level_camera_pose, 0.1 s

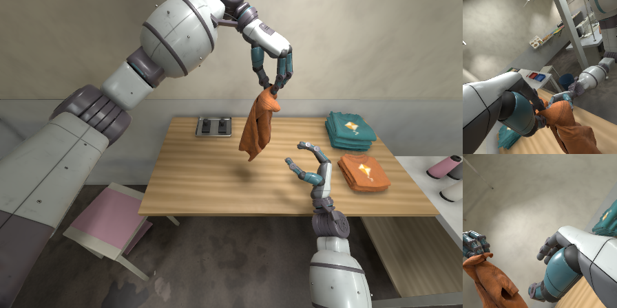R 234 477 429, -73 -22 65, 68 -33 66, 56, tips 22 20 154, 30 96 155, 6 97 155. L 119 265 510, 15 98 -8, -87 17 46, 0, tips 22 -49 152, 31 -71 155, 6 -67 153. Base. Head 0 48. Camera 673, 0 74 67, 100 0 0
R559619357427478565568467566056t500500500i500500500m500500500 L530566378515598492413517546000t500500500i500500500m500500500 B500500500 E500500

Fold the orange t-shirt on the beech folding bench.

R558620358430475567572473564056i500501500 L532566378516598492412518544000t502477491i498519492m500506496
